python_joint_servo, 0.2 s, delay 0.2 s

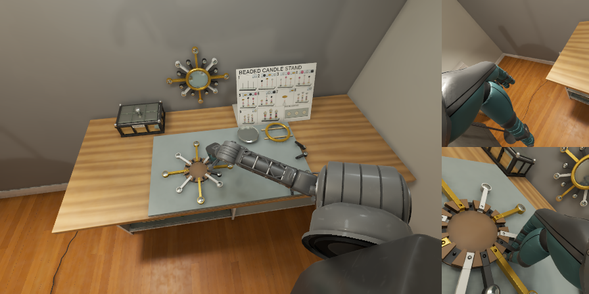R joints -22 28 14 105 8 -57 38, 406 -508 31, 1 -2 -100, 81 -59 2, 0, tips 15 36 124, 16 58 126, 7 45 64, -10 42 57. L joints 77 37 -58 111 53 -100 60, 548 119 442, 0 0 -100, -100 0 0, 96, tips 15 12 123, 21 -106 124, 4 -106 125, -13 -107 122. Torso joints 540. Base. Head -68 54. Camera 187 -68 815, 22 -55 -81, -93 -38 0
right.servo_j([-0.379, 0.491, 0.251, 1.834, 0.141, -0.994, 0.666])
right.gripper.move(0.000)
right.move_thumb(0.015, 0.036, 0.124)
right.move_index(0.016, 0.058, 0.126)
right.move_middle(0.007, 0.045, 0.064)
right.move_ring(-0.010, 0.042, 0.057)
left.servo_j([1.338, 0.650, -1.017, 1.945, 0.926, -1.739, 1.043])
left.gripper.move(0.096)
left.move_thumb(0.015, 0.012, 0.123)
left.move_index(0.021, -0.106, 0.124)
left.move_middle(0.004, -0.106, 0.125)
left.move_ring(-0.013, -0.107, 0.122)
torso.move(0.540)
base.move(0.000, 0.000, 0.000)
head.move(-1.184, 0.940)

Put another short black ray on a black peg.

right.servo_j([-0.381, 0.490, 0.251, 1.834, 0.142, -0.988, 0.665])
right.gripper.move(0.009)
right.move_thumb(0.015, 0.030, 0.125)
right.move_index(0.015, 0.063, 0.126)
right.move_middle(0.007, 0.046, 0.067)
right.move_ring(-0.010, 0.041, 0.061)
